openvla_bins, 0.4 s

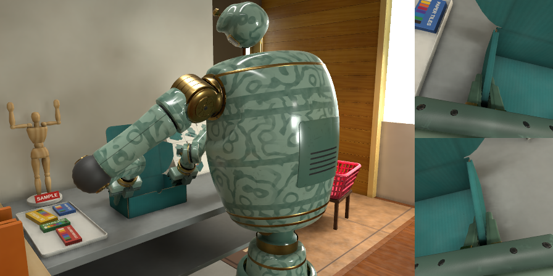R -129 207 1384, -35 72 60, 78 -13 61, 9. L -324 230 1244, -36 71 61, 78 -13 61, 9. Base. Camera 1209, -2 -98 -18

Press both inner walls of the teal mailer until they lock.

127 132 129 128 128 128 17 127 134 130 128 128 128 17 128 128 128
